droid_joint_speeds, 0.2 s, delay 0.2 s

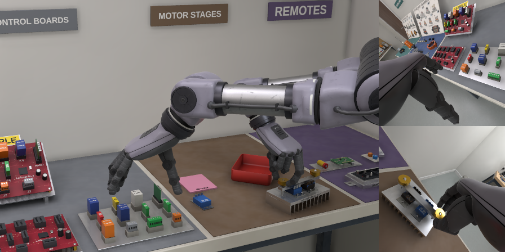R joints 18 10 60 26 -111 -153, 359 -333 942, 0 0 -100, -86 50 0, 26, tips 16 26 124, 22 67 125, 5 67 126, -12 43 56, -28 40 51. L joints 30 -17 54 157 49 -167, 622 -17 1036, 0 0 -100, -100 0 0, 96, tips 15 12 123, 26 -105 124, 5 -106 125, -16 -106 122, -40 -102 103. Torso joints 739. Base. Camera 386 926 1483, 16 -94 -32, -99 -17 2

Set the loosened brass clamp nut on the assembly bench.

[-0.05, 0.09, 0.09, 0.28, 0.06, 0.35, 0.63, -0.005, 0.002, 0.006, 0.000, 0.000, 0.000, 0.000, 0.000, 0.000, 0.000, -0.001, 0.007, -0.002, -0.001, 0.007, 0.00, 0.00, 0.00, 0.00, 0.00, 0.00, 0.00, 0.000, 0.000, 0.000, 0.000, 0.000, 0.000, 0.000, 0.000, 0.000, 0.000, 0.000, 0.000, 0.000, 0.000, 0.000, 0.000, 0.000, 0.000, 0.00]
